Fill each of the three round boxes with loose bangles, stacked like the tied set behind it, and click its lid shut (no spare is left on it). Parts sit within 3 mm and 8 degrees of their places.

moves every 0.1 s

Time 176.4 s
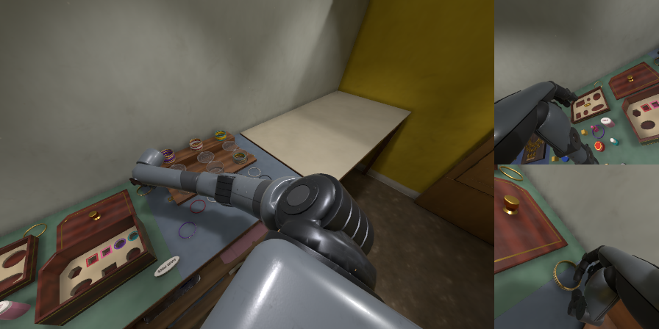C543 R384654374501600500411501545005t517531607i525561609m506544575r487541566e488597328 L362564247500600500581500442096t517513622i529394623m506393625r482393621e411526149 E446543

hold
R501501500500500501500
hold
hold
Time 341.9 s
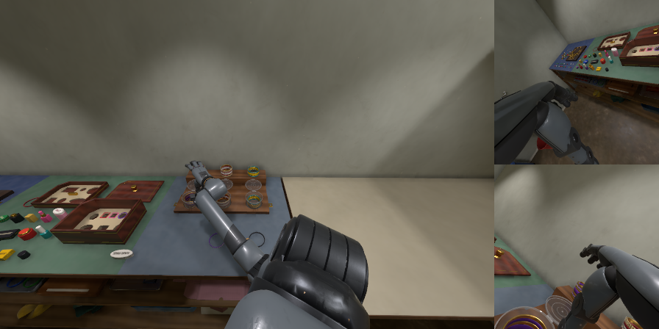C533 R431632414452574547462434564096t517468610i531625611m506626612r480625609e514628306 L361567232500600500587500451096t517513622i529394623m506393625r482393621e420529138 E440533

hold
R499496501501497499500
R497493501502495498500
R493492502503492497500
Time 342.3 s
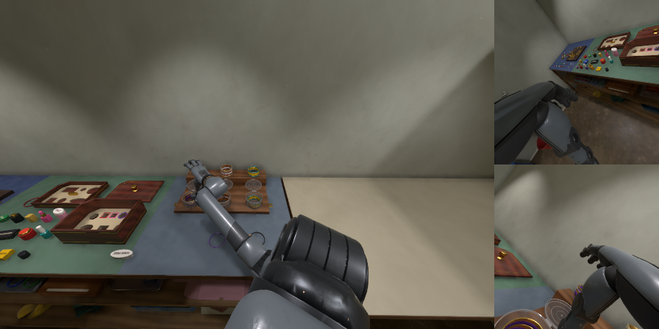C533 R430630415451574546457433561096t517468610i531625611m506626612r480625609e517628309 L361567232500600500587500451096t517513622i529394623m506393625r482393621e420529138 E440533

R488492502503489496500
R484492502503487495500
R482493503504486495500
R481494503505485495500
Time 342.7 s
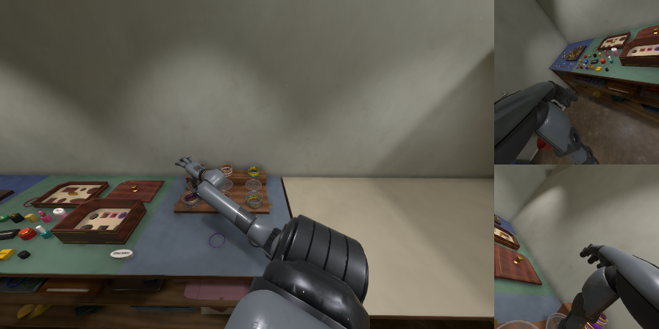C533 R423627416448575540441434547096t517468610i531625611m506626612r480625609e525620323 L361567232500600500587500451096t517513622i529394623m506393625r482393621e420529138 E440533

R480494502504485495500
R482496502504487496500
R484496503503488496500
R487497502503490497500
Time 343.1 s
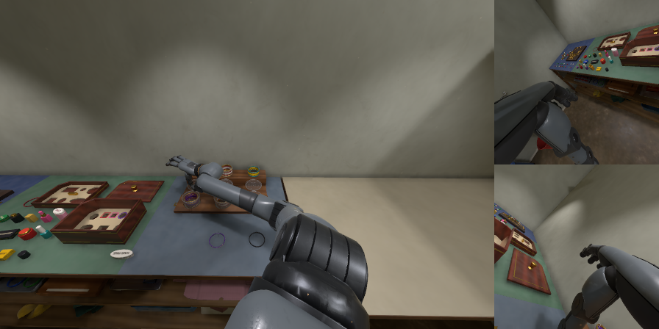C533 R415626417446576535430436531096t517468610i531625611m506626612r480625609e529606339 L361567231500600500587500451096t517513622i529394623m506393625r482393621e420529138 E440533

R492497502502493498500
hold
R500499500500499499500
hold
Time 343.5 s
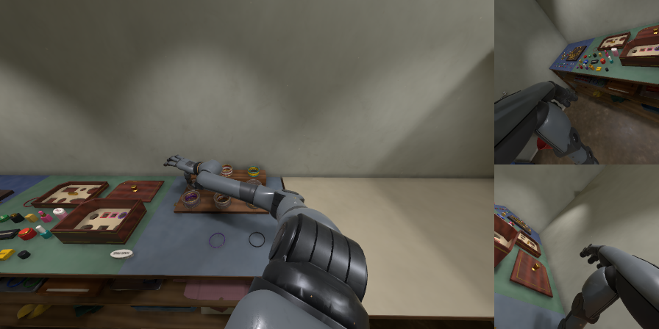C533 R414626417446577533427437527096t517468610i531625611m506626612r480625609e530599344 L361567232500600500587500451096t517513622i529394623m506393625r482393621e420529138 E440533

R499499500
hold
Rt500502502i500497503m500493502r500499501
Rt500507506i499496505m500462504r502480506
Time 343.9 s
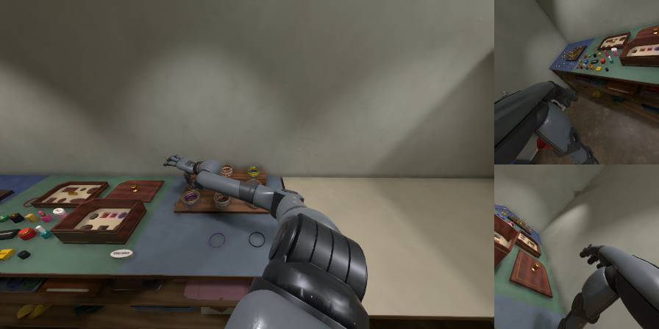C533 R414625417446577533427437527096t517469611i531624612m506621614r480624609e530599344 L361567232500600500587500451096t517513622i529394623m506393625r482393621e420529138 E440533

Rt500513509i498483511m500432486r506436498
Rt500515509i498484510m500433467r506423473
Rm500459462r504442456
Rt500507503i499494503
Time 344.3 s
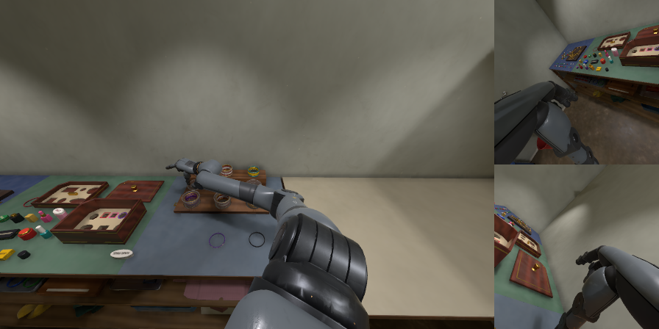C533 R414625417446577533427437527076t517485621i529608623m506546582r487542580e530599344 L361567232500600500587500451096t517513622i529394623m506393625r482393621e420529138 E440533

hold
Rm500498496r500499493
R501500500500499500500t500504501i500497501r500500494
R505503503501496499500t500509502i499492501r500500496
